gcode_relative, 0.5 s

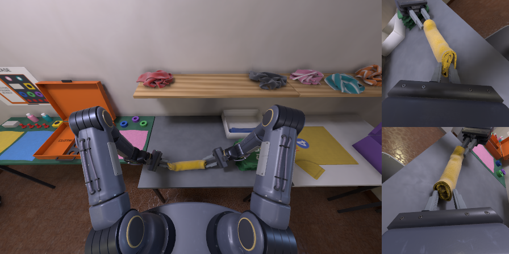R 413 -95 47, -3 81 -59, 73 42 54, 36. L 403 134 42, 4 -81 -58, -76 36 -55, 16. Base. Head 0 48. Camera 52 0 774, 67 0 -74, 0 -100 0

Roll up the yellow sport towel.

T1 G91 G1 X1.2 Y-30.6 Z17.3 A0.0 B0.0 C0.2 S42.5
T2 G91 G1 X0.0 Y0.0 Z0.0 A0.0 B0.0 C0.0 S15.2
